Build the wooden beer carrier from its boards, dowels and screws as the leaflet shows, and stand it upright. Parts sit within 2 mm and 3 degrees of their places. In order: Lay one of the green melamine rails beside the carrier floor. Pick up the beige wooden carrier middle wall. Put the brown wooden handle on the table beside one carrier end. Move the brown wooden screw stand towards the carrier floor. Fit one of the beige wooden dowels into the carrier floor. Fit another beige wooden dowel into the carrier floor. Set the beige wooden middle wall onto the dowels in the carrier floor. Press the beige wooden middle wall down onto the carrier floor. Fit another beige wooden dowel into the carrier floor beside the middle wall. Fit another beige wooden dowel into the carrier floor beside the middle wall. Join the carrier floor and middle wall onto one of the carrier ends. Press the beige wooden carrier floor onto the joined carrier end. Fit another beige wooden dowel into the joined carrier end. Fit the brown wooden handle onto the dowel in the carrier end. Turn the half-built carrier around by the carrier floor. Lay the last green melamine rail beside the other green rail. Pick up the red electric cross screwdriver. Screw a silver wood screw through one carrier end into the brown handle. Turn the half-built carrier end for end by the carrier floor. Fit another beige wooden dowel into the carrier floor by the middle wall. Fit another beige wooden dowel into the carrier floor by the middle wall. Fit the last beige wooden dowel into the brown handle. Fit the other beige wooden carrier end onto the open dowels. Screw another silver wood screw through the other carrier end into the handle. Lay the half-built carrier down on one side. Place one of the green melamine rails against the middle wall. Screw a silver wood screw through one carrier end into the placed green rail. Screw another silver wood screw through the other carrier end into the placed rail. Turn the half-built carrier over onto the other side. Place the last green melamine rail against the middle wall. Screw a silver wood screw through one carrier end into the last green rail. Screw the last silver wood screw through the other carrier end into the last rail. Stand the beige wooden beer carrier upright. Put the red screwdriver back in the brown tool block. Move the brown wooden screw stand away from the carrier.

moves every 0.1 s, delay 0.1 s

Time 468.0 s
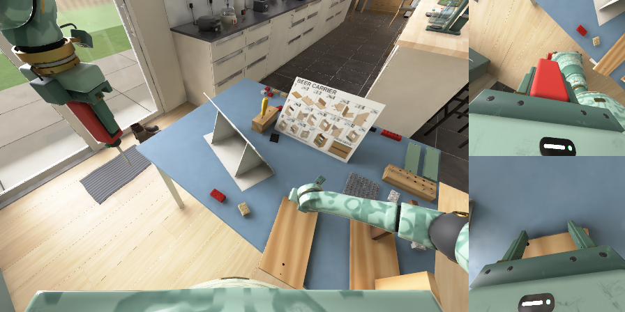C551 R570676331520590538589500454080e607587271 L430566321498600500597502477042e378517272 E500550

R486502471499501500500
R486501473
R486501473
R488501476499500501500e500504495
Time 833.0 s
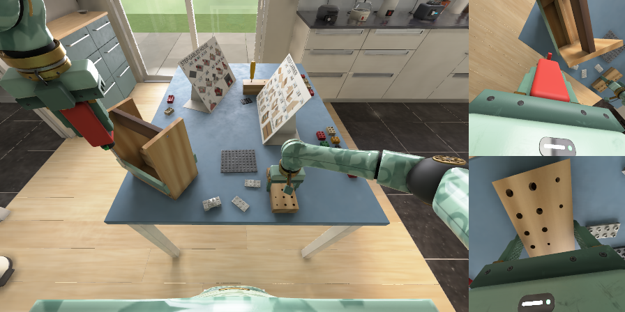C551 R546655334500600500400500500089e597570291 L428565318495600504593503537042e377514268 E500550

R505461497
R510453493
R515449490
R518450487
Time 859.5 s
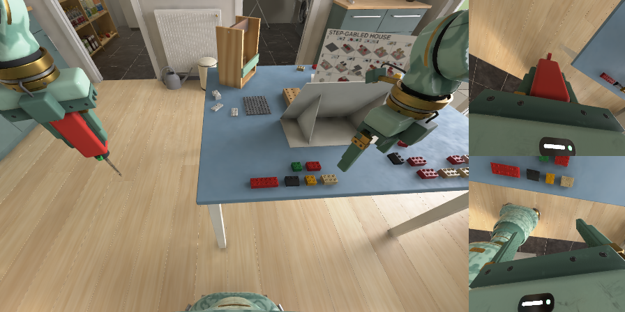C551 R570575309500600500591500542110e628529267 L428565311495600504593503537042e374517264 E500550

B522460477
B523458476
B525456475
B526455475
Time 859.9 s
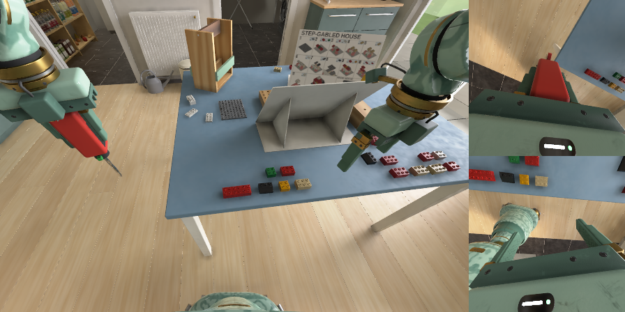C551 R570575309500600500591500542110e626529266 L428565311495600504593503537042e372517262 E500550

B526453474
B527452473
B528450472
B528450472
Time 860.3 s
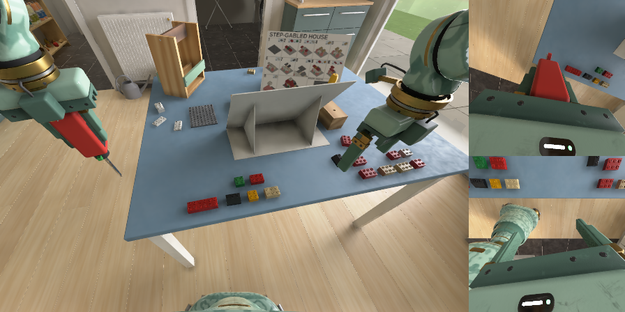C551 R570575309500600500591500542110e628529266 L428565311495600504593503537042e374517264 E500550

B528449471
B529448471
B529448471
B529447470
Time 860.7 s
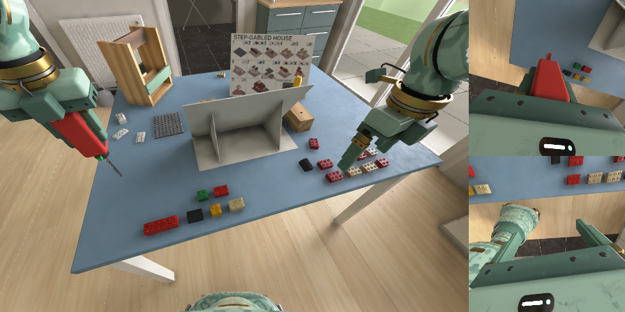C551 R570575309500600500591500542110e625529266 L428565311495600504593503537042e371517261 E500550

B529447470
B529448471
B529448471
B529449471
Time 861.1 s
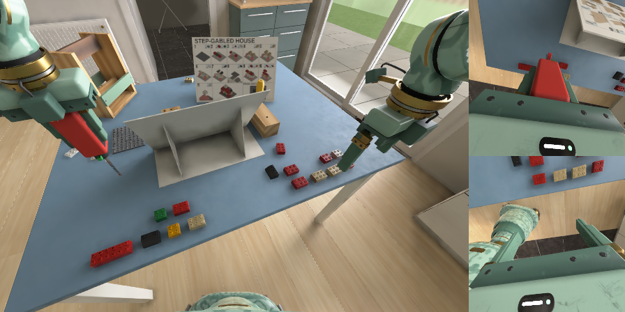C551 R570575309500600500591500542110e625529266 L428565311495600504593503537042e371517261 E500550

B528450471
B527450472
B526452473
B526453474
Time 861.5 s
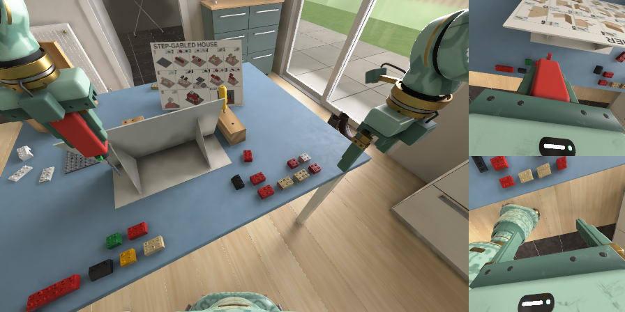C551 R570575309500600500591500542110e628529266 L428565311495600504593503537042e374517264 E500550

B526455475
B525457476
B523459476
B522461477
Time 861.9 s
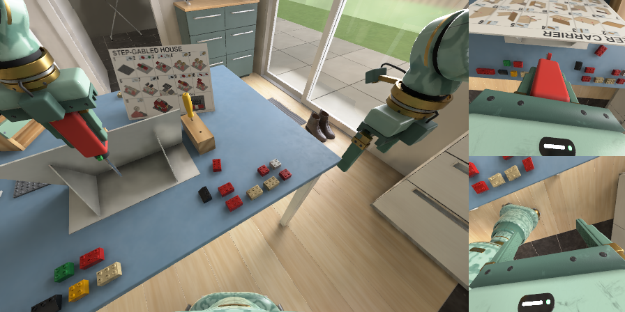C551 R570575309500600500591500542110e628529266 L428565311495600504593503537042e374517264 E500550

B521462479
B520465481
B518468482
B517470483
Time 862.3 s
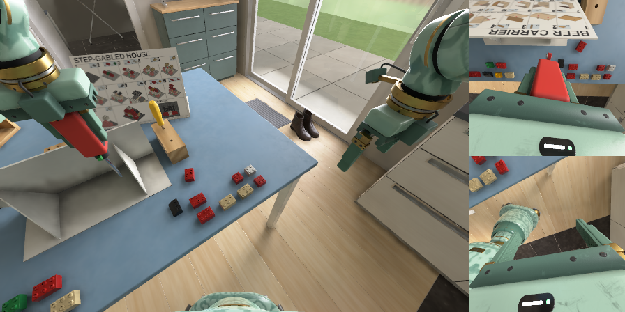C551 R570575309500600500591500542110e628529266 L428565311495600504593503537042e374517264 E500550

B515473485
B514476486
B512479488
B510482490
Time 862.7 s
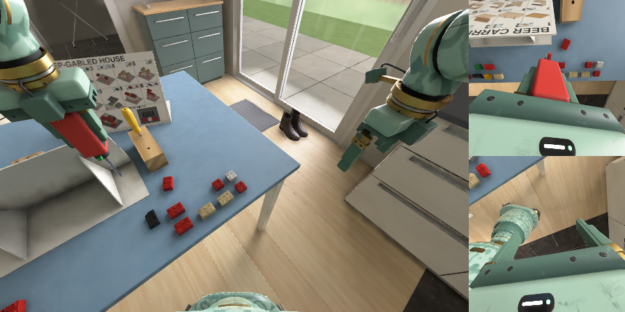C551 R570575309500600500591500542110e628529266 L428565311495600504593503537042e374517264 E500550

B509485491
B507488493
B505491495
B503494497
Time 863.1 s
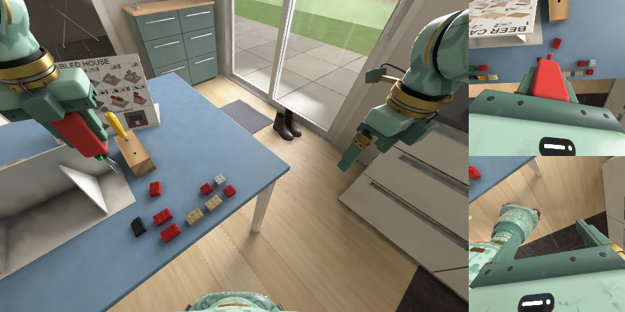C551 R570575309500600500591500542110e628529266 L428565311495600504593503537042e374517264 E500550

hold
hold
hold
L497500505500504500500
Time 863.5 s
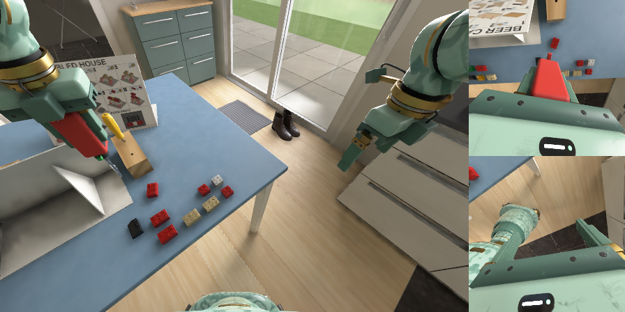C551 R570575309500600500591500542110e629529266 L428565311495600504593503537042e375517264 E500550

L494502512499509500500
L490503518499514500500
L488504522499516500500
L488504524499517500500
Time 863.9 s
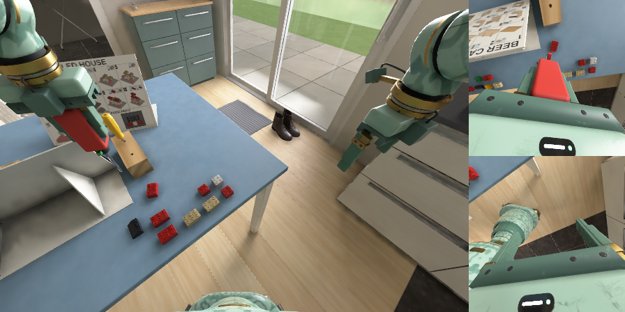C551 R570575309500600500591500542110e628529266 L424567318496600503598503520042e375520266 E500550

L488505524500518499500
L487505524500519499500
L487504524500519500500
L487504525500518500500
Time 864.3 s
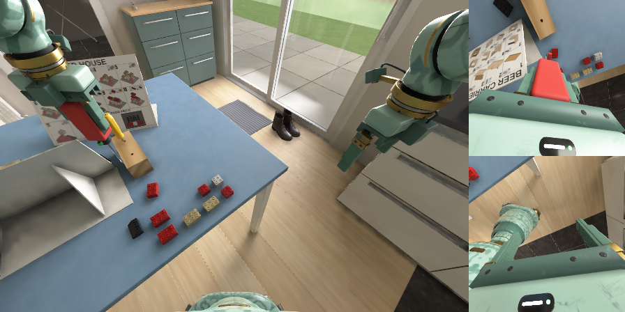C551 R570575309500600500591500542110e628529266 L419569327498600502600502497042e376523269 E500550

L487505525500518500500
L488505525500518500500
L488504525500518500500
L488504525500518499500
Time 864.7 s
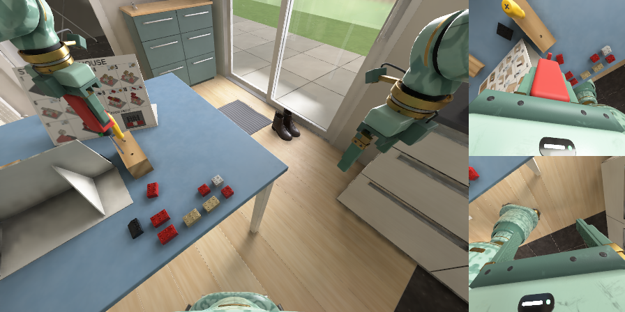C551 R570575309500600500591500542110e628529266 L414572338499600501596501471042e379526274 E500550

L488505524500518499500
L488511523501517500500
L490517520501515500500
L494522512501509500500
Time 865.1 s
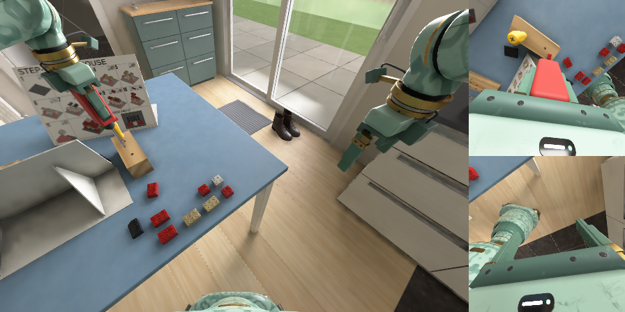C551 R570575309500600500591500542110e628529266 L408578349501600500584499445042e384531281 E500550

L498522505501504500500
L500513501
L500504499
hold
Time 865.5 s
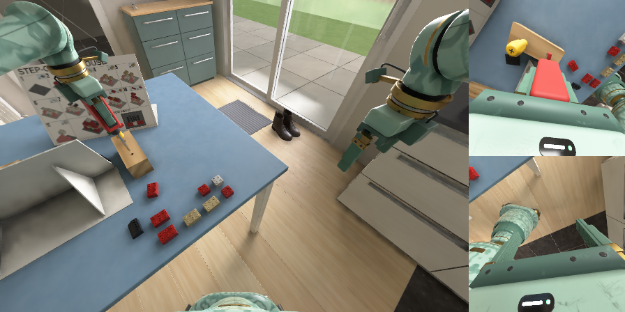C551 R570575309500600500591500542110e628529266 L408584351501600501582500442042e384535282 E500550

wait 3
L501498500
L501498501
hold
hold
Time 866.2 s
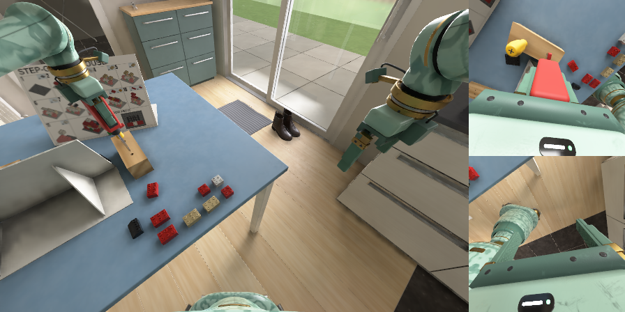C551 R570575309500600500591500542110e628529266 L408584351501600501582500443042e384535282 E500550

hold
L501503498498500500500
L501507498497500500500
L501509499
L501508499
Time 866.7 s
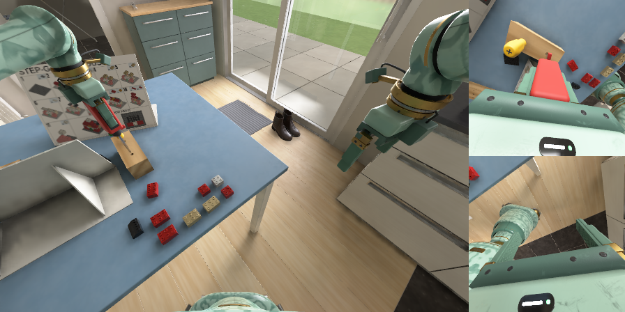C551 R570575309500600500591500542110e628529266 L408586351501600499582498443042e385536283 E500550

L501507499
L500507499
hold
hold
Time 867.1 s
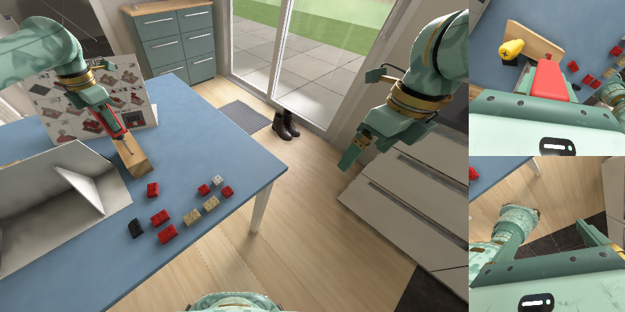C551 R570575309500600500591500542110e628529266 L408590351501600498582498442042e385537283 E500550

hold
L500508499
L500518499
L500524499
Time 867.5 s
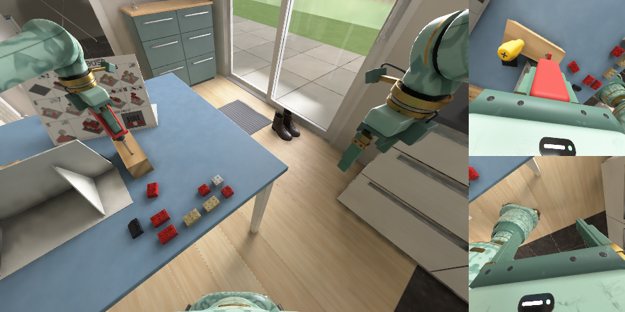C551 R570575309500600500591500542110e628529266 L408592351501600499582498443042e385538283 E500550

L500522499
L500517499
L500511498
L500505499
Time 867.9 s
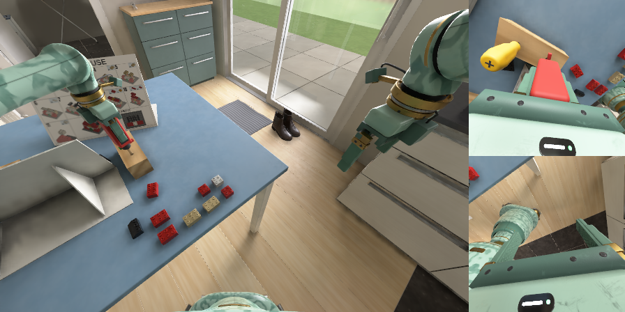C551 R570575309500600500591500542110e628529266 L408602350502600499582498443042e385543283 E500550

L500501499
hold
hold
L500499499500500500528
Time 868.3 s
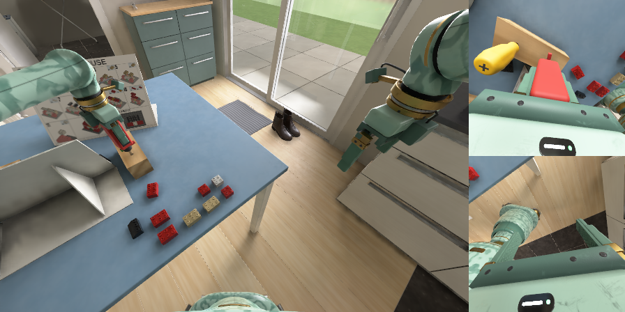C551 R570575309500600500591500542110e628529266 L408603350501600499582498442042e385544283 E500550

hold
hold
hold
L500493499
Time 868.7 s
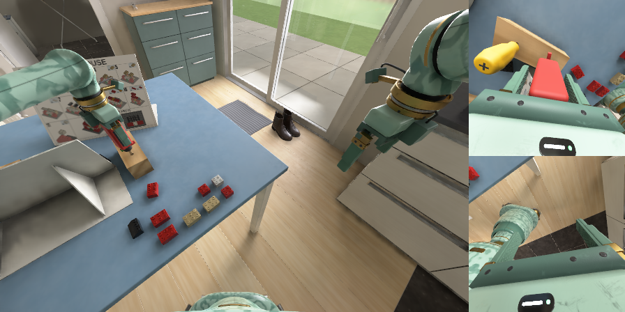C551 R570575309500600500591500542110e628529266 L408603350502600499582498442070e384544283 E500550

L500481499
L500470500
L499466500
L499465500
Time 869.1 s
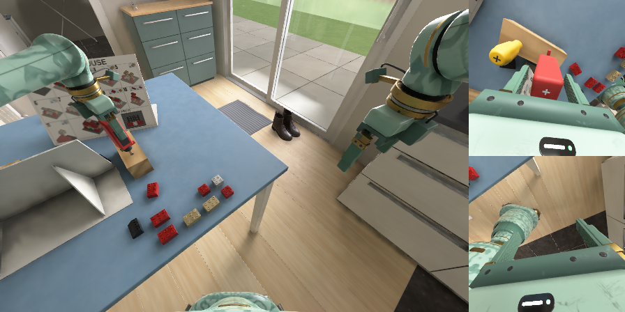C551 R570575309500600500591500542110e628529266 L408593350501600499582498443070e384539283 E500550

L499466499
L503466494
L508466485
L514471473
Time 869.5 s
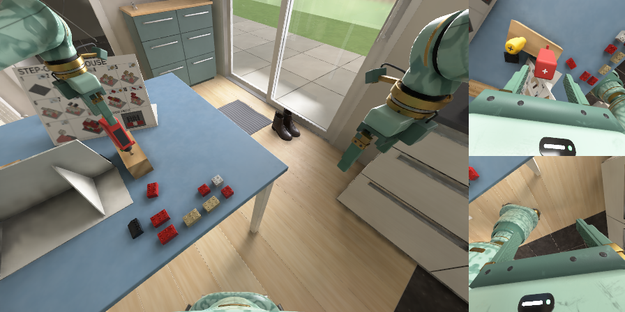C551 R570575309500600500591500542110e628529266 L409580349502600499582498443070e384534282 E500550

L521482461
L525490453
L527492450500500501500
L527493450
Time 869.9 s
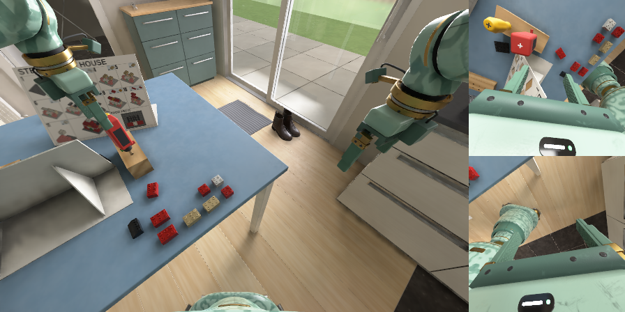C551 R570575309500600500591500542110e628529266 L418573333501600500582499443070e378529275 E500550

L528493451
L524494456
L519495465499500500500
L513497476
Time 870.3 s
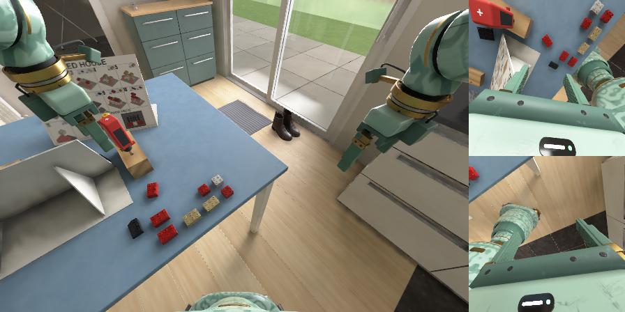C551 R570575309500600500591500542110e628529267 L429569313500600501582501443070e374526267 E500550

hold
hold
L500500499
hold
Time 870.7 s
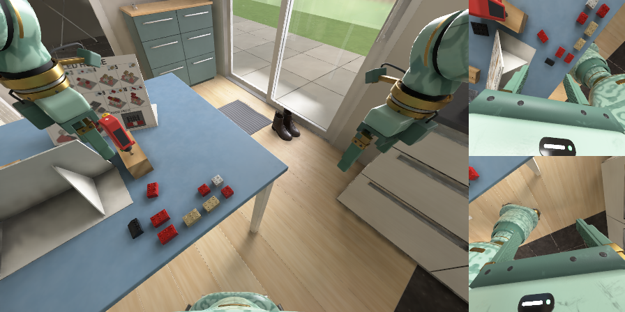C551 R570575309500600500591500542110e628529266 L431569310500600500582500443070e374525267 E500550

hold
hold
hold
hold
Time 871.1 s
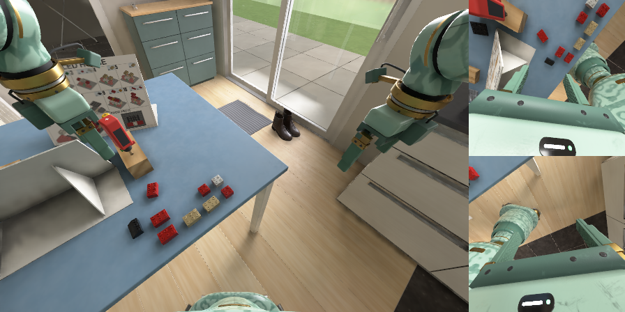C551 R570575309500600500591500542110e628529266 L431569310500600500582500443070e374525267 E500550

hold
hold
hold
hold
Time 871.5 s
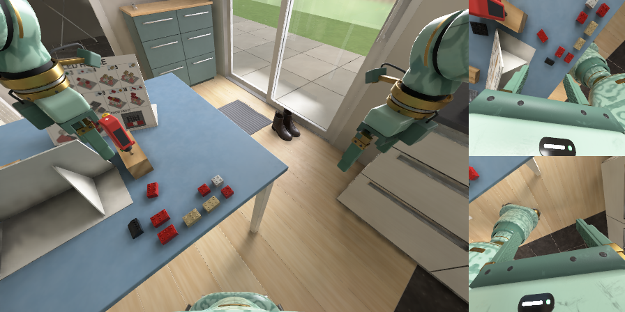C551 R570575309500600500591500542110e628529266 L431569310500600500582500443070e374525267 E500550

done
